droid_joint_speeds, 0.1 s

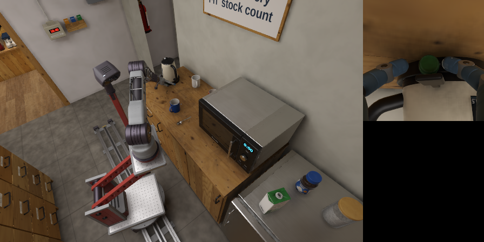R joints -73 60 79 -80 29 21, 586 727 913, 61 35 -71, -51 86 -1, 40, tips 18 -25 143, 18 31 147, -18 102 129, -18 -101 129. Torso joints 487. Base. Camera 338 -694 1978, 15 64 -75, 94 -33 -9

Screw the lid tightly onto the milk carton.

[0.01, 0.00, 0.00, 0.00, -0.01, -0.01, 0.69, 0.000, 0.000, 0.000, 0.000, 0.000, 0.000, 0.000, 0.000, 0.000, 0.000, 0.000, 0.000, 0.000, 0.000, 0.000, 0.00]
